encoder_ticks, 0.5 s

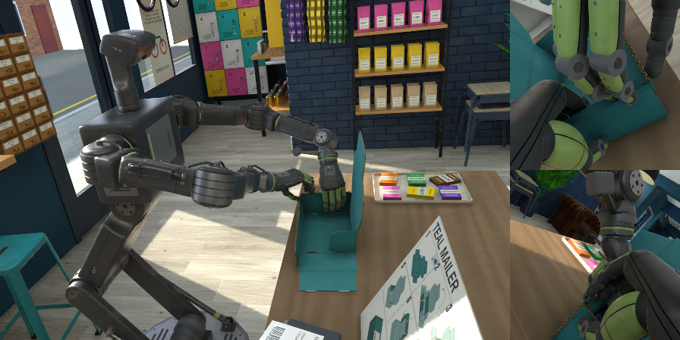R joints 85 15 -114 104 -1 -49 101, 493 120 900, 39 33 -86, 67 54 51, 28, tips 16 27 124, 21 67 124, 4 72 125, -13 67 121, -28 69 109. L joints 74 32 -86 62 114 -58 -62, 572 134 847, 0 -3 -100, -17 98 -2, 5, tips 16 -40 122, 21 -58 125, 4 -61 126, -13 -63 120, -28 -66 109. Torso joints 412. Base. Camera 662 -1068 1523, -24 89 -40, 97 21 -12
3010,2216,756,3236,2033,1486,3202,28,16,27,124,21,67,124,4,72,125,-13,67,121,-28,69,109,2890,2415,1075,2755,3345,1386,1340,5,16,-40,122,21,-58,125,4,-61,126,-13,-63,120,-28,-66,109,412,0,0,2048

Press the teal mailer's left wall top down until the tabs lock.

2982,2208,740,3205,1997,1498,3225,30,15,25,125,21,69,125,4,71,125,-13,65,121,-28,69,109,2888,2411,1075,2746,3346,1384,1335,1,19,-54,117,21,-51,123,4,-56,124,-12,-62,120,-27,-64,109,412,0,0,2048
